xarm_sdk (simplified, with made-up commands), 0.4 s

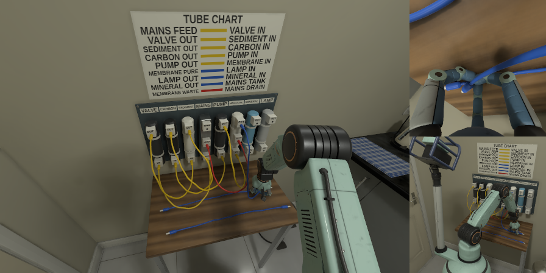R 521 -168 802, 15 -11 -98, 74 67 4, 2, tips 0 -13 133, -1 -1 131, -10 6 131. Base. Head -8 36. Camera 58 198 1547, 80 -11 -59, -14 -99 0
arm.set_servo_cartesian([520.8, -168.0, 801.6, 177.7, 10.3, 131.6])
arm.set_gripper_position(9)
arm.move_thumb(0.0, -12.9, 132.9)
arm.move_index(-0.5, -1.1, 131.2)
arm.move_middle(-10.4, 6.2, 131.5)
base.move(0.0, 0.0, 0.0)
head.move(-8.1, 36.0)

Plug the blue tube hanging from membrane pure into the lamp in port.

arm.set_servo_cartesian([521.3, -168.2, 800.1, 177.8, 10.2, 131.6])
arm.set_gripper_position(0)
arm.move_thumb(0.0, -6.3, 133.1)
arm.move_index(-0.1, 0.2, 132.6)
arm.move_middle(-6.0, 4.0, 132.8)
head.move(-8.0, 36.0)
